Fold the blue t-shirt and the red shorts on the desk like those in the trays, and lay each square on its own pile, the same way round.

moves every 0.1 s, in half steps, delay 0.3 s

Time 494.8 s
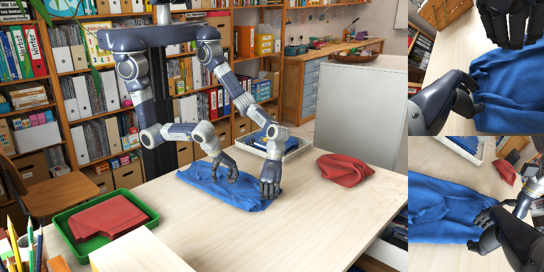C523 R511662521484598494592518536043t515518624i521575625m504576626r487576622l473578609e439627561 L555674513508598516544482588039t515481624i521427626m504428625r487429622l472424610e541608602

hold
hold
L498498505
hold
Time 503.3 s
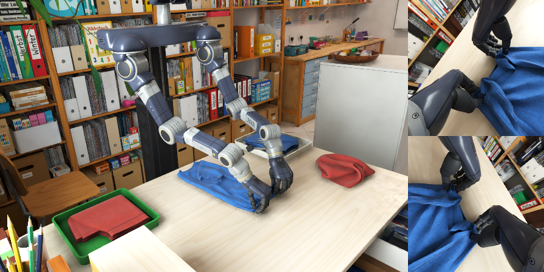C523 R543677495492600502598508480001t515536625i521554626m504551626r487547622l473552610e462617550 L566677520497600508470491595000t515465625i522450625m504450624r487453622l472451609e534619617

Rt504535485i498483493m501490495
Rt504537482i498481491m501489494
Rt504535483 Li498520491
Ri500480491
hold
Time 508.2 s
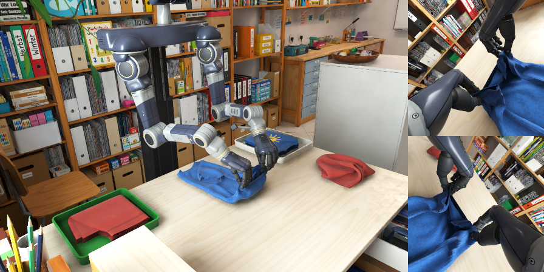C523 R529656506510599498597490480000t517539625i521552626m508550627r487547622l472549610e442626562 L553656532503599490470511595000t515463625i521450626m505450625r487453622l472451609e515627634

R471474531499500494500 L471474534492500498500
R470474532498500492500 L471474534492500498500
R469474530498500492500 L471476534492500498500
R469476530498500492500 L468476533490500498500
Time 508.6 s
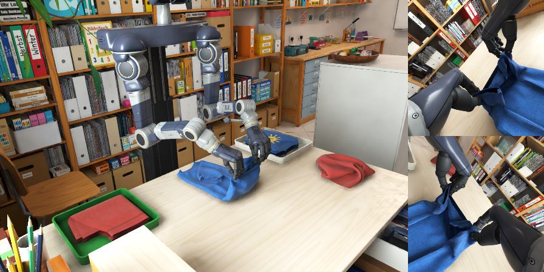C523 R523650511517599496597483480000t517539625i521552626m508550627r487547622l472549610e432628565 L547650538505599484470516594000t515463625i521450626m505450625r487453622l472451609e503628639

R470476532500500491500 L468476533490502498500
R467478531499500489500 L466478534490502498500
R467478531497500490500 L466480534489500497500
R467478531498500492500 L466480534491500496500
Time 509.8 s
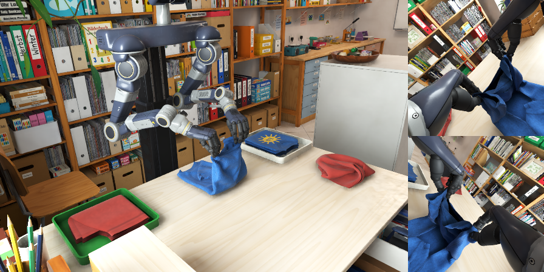C523 R505635528535593493592464481000t517539625i521552626m508550627r487547622l472549610e398623572 L529635555511593466472536589000t515463625i521450626m505450625r487453622l472451609e466616653

hold
hold
hold
hold
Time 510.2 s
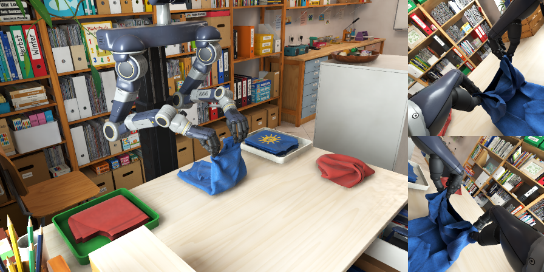C523 R505635528535593493591464481000t517539625i521552626m508550627r487547622l472549610e398623572 L529635555511593466472536589000t515463625i521450626m505450625r487453622l472451609e465616653

hold
R501502502 L499502503 B499500500
R503502501 L500502500 B498500500
R503502501 L503504501 B497500500
R502502499 L504502500 B496500500
R504500498 L504502498 B495501500
R504500498 L502502499 B494501500
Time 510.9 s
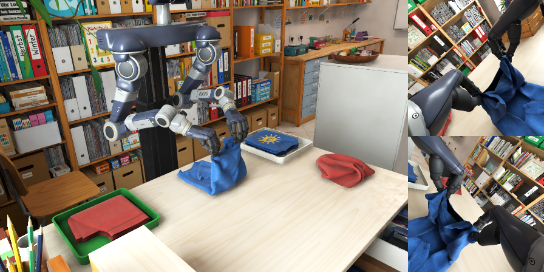C523 R505635528535593493591464481000t517539625i521552626m508550627r487547622l472549610e398623572 L529635555511593466472536589000t515463625i521450626m505450625r487453622l472451609e465616653

R504502498 L502502499 B494500500
R504502495 L503500496 B494500500
R504502491 L502500492 B493501500
R506502490 L508502489 B493501500
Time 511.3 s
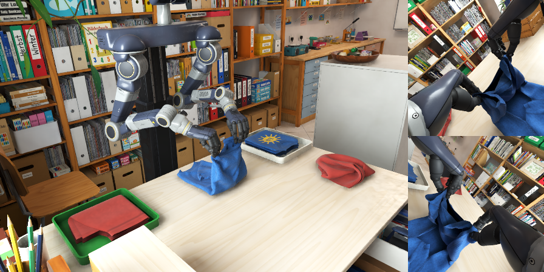C523 R505635528535593493592464482000t517539625i521552626m508550627r487547622l472549610e398623574 L529635555511593466472536589000t515463625i521450626m505450625r487453622l472451609e465617654

R510502490 L510504488 B492500500
R511502487 L511504487 B491500500
R512504484 L510502485 B490501501
R512502484 L510500485 B489501501
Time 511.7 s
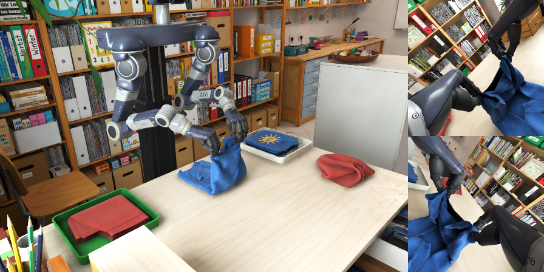C523 R505635529535593493592464482000t517539625i521552626m508550627r487547622l472549610e399624577 L529635556511593466472536589000t515463625i521450626m505450625r487453622l472451609e466619655

R515502485 L513502486 B487501500
R514502483 L512504484 B486501500
R513502482 L511502483 B486501500
R515502481 L516502483 B486501500
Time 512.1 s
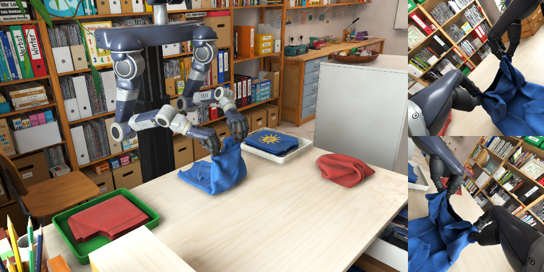C523 R505635528535593493592464482000t517539625i521552626m508550627r487547622l472549610e402626579 L529635555511593466472536589000t515463625i521450626m505450625r487453622l472451609e469622656

R516504480 L516502480 B485501500
R518502479 L516502480 B485501501
R516502480 L516502480 B484501501
R515502478 L515502478 B484501500
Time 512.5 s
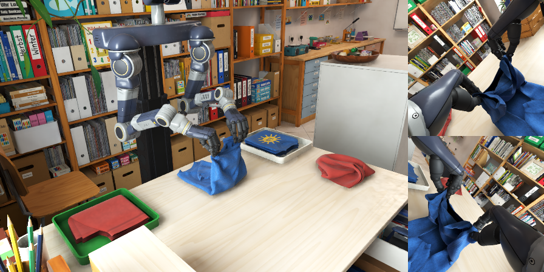C523 R505635529535593493592464482000t517539625i521552626m508550627r487547622l472549610e405627582 L529635556511593466472536589000t515463625i521450626m505450625r487453622l472451609e473625658

R517502477 L515502478 B483501500
R517502477 L518500479 B483501500
R517502477 L517502477 B483501500
R519500476 L517502477 B483501500
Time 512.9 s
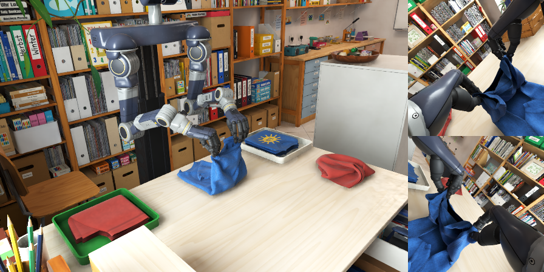C523 R505635529535593493592464482000t517539625i521552626m508550627r487547622l472549610e409628586 L529635556511593466471536589000t515463625i521450626m505450625r487453622l472451609e478627661

R519502476 L517502477 B483501500
R519502476 L517502477 B483501500
R517502477e570488478 L517502477 B483501501
R517502477 L517502477 B483501501
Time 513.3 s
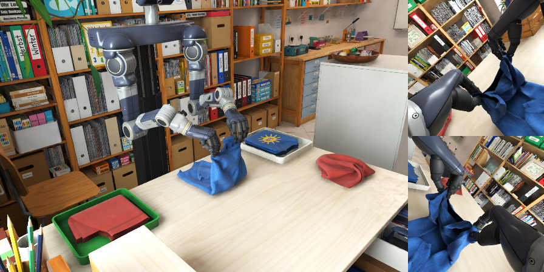C523 R505635529535593493592464482000t517539625i521552626m508550627r487547622l472549610e412628589 L529635556511593466472536589000t515463625i521450626m505450625r487453622l472451609e483628663

R518502479 L518502479e576486473 B483501500
R516500475 L518502479 B483501500
R517500477 L516502480 B483501500
R518502479 L514502479 B484501500
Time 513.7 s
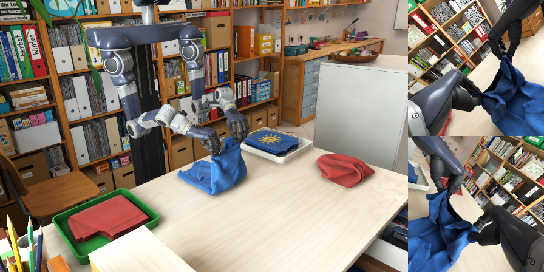C523 R505635529535593493592464482000t517539625i521552626m508550627r487547622l472549610e416627593 L529635556511593466471536589000t515463625i521450626m505450625r487453622l472451609e487628666

R517502477 L515502478 B484501500
R517502477 L515500478 B484501500
R516500480 L514500479 B485501500
R513500482 L515500481 B486501501
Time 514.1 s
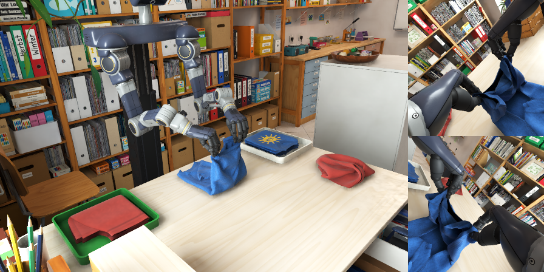C523 R505635529535593493592464482000t517539625i521552626m508550627r487547622l472549610e418625595 L529635556511593466471536589000t515463625i521450626m505450625r487453622l472451609e491626669

R513502482 L514502483 B486501501
R515502481 L514502483 B486501500
R513500482 L511502483 B487501500
R512500484 L509502484 B487501500
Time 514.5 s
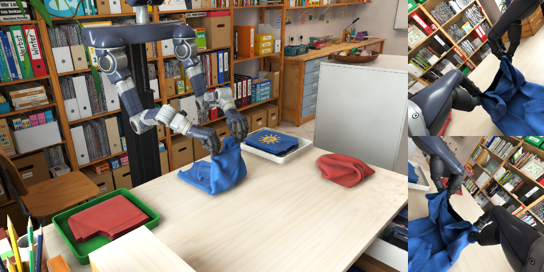C523 R505635529535593493592464482000t517539625i521552626m508550627r487547622l472549610e419623597 L529635556511593466471536589000t515463625i521450626m505450625r487453622l472451609e493624670

R510500485 L510502485 B488501500
R509500486 L510502488 B489501500
R510500488 L508502489 B490500500
R510502488 L507502487 B491500500
